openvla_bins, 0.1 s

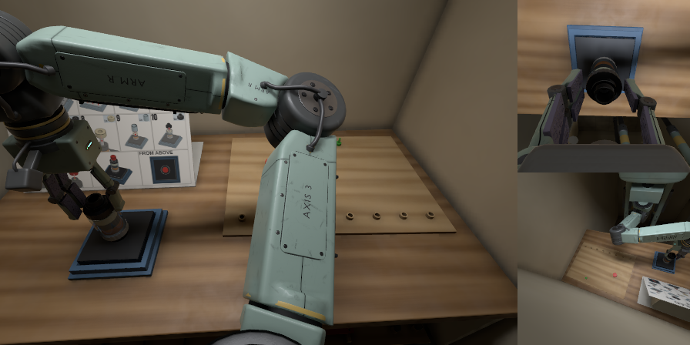R -280 52 428, 0 73 69, 100 -5 6, 56. Base. Head -3 43. Camera 464, 0 -73 -69

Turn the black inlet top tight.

128 128 128 128 103 104 119 128 128 128 128 128
